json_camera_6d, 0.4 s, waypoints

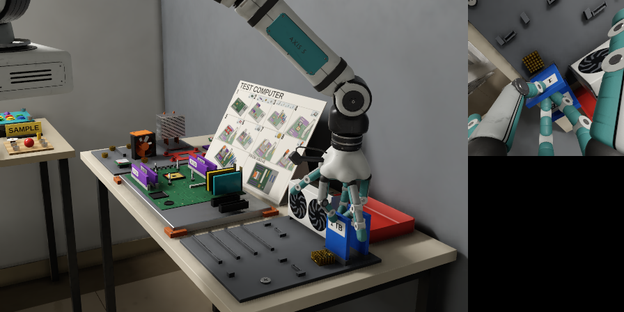R 218 120 1141, -2 93 36, 88 -15 44, 11, tips 0 -14 147, 112 -37 129, 8 11 147, -7 10 147, -113 -37 129. Base. Camera 555, 0 -96 -29
{"arm": {"position": [0.218, 0.120, 1.141], "rotation": [-0.468, -0.327, 0.821, 0.884, -0.153, 0.442], "gripper": 0.011, "thumb": [0.000, -0.014, 0.147], "index": [0.112, -0.037, 0.129], "middle": [0.008, 0.011, 0.147], "ring": [-0.007, 0.010, 0.147], "little": [-0.113, -0.037, 0.129]}, "base": [0.000, 0.000, 0.000]}

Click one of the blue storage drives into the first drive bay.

{"arm": {"position": [0.212, 0.089, 1.137], "rotation": [-0.498, -0.323, 0.805, 0.867, -0.161, 0.472], "gripper": 0.000, "thumb": [0.000, 0.003, 0.137], "index": [0.110, -0.036, 0.131], "middle": [-0.002, -0.002, 0.139], "ring": [0.003, -0.003, 0.138], "little": [-0.111, -0.036, 0.131]}, "base": [0.000, 0.000, 0.000]}
